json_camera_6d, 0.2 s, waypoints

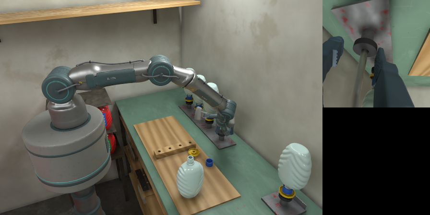R 317 129 1355, 3 48 88, -99 -8 8, 62. Base. Camera 867, -5 -87 -49
{"arm": {"position": [0.317, 0.129, 1.355], "rotation": [-0.106, 0.873, -0.475, -0.994, -0.077, 0.080], "gripper": 0.062}, "base": [0.000, 0.000, 0.000]}

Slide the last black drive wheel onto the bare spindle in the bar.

{"arm": {"position": [0.315, 0.114, 1.322], "rotation": [-0.106, 0.873, -0.476, -0.994, -0.077, 0.081], "gripper": 0.062}, "base": [0.000, 0.000, 0.000]}
